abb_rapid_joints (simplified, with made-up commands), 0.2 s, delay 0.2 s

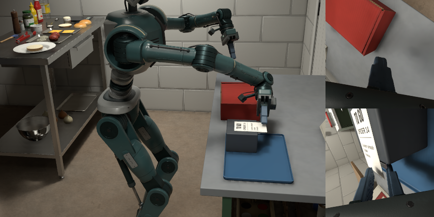R joints 90 14 -124 57 -115 105 44, 575 -322 81, -1 -88 -47, 0 47 -88, 22. L joints 63 62 -52 115 -89 77 -113, 456 197 175, 25 -45 -85, -25 82 -51, 0. Torso joints 413. Base. Camera 454 -1703 757, -17 90 -41, 99 16 -4
T_ROB_R: MoveAbsJ [89.6,14.1,-124.1,56.9,-115.5,105.2,44.3], v10, fine, tool0;
T_ROB_R: g_MoveTo 22.2;
T_ROB_L: MoveAbsJ [62.6,61.5,-52.0,115.4,-89.4,76.9,-112.5], v10, fine, tool0;
T_ROB_L: g_MoveTo 0.0;
Set_torso [413.0];
Set_base [0.0,0.0,0.0];

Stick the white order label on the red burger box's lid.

T_ROB_R: MoveAbsJ [89.6,14.1,-124.1,56.8,-115.5,105.2,44.3], v10, fine, tool0;
T_ROB_R: g_MoveTo 14.2;
T_ROB_L: g_MoveTo 0.5;
Set_base [-0.2,0.2,0.0];
